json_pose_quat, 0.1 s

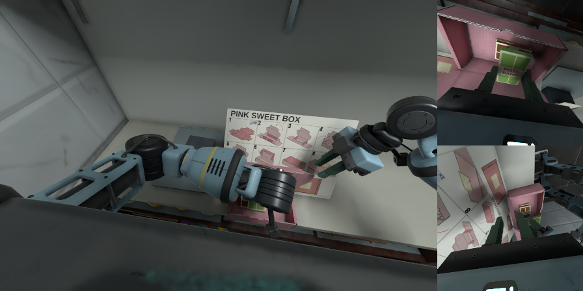R 406 -248 1039, 0 34 -94, -100 1 0, 30. L 347 -79 935, 37 0 -93, 0 100 0, 52. Base. Head 9 49. Camera 119 12 1418, 65 10 -75, 15 -99 0
{"right": {"position": [0.406, -0.248, 1.039], "rotation": [0.122, -0.691, 0.702, 0.121], "gripper": 0.030}, "left": {"position": [0.347, -0.079, 0.935], "rotation": [0.191, 0.001, 0.982, -0.001], "gripper": 0.052}, "base": [0.000, 0.000, 0.000], "head": [0.151, 0.850]}

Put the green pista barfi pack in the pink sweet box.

{"right": {"position": [0.406, -0.249, 1.038], "rotation": [0.121, -0.691, 0.703, 0.120]}, "left": {"position": [0.348, -0.079, 0.927], "gripper": 0.049}}
